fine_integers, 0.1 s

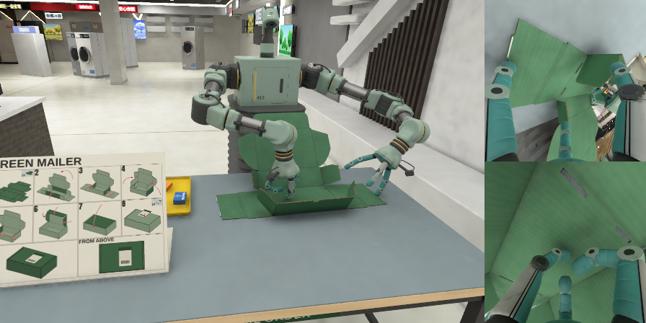R 525 -39 16, 1 14 -99, -99 -17 -3, 10, tips 0 1 145, 16 9 108, -17 10 108. L 552 240 70, 1 -67 -74, 87 -36 34, 142, tips 0 82 147, 75 -44 144, -71 -41 147. Base. Camera 1437 -387 553, -90 18 -39, 19 98 2
52512,-3909,1613,-23169,19482,1289,966,0,76,14482,1608,940,10786,-1652,960,10833,55175,23955,7013,21302,12416,-4621,14210,0,8212,14660,7521,-4389,14449,-7113,-4110,14664,0,0,0

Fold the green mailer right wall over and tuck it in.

52458,-3860,335,-23141,19544,1372,2335,0,-2156,15488,1594,936,10770,-1644,952,10818,55068,22847,6872,20949,12112,-4988,13613,0,8208,14661,5120,-2736,15250,-7108,-4055,14631,4,-10,-6
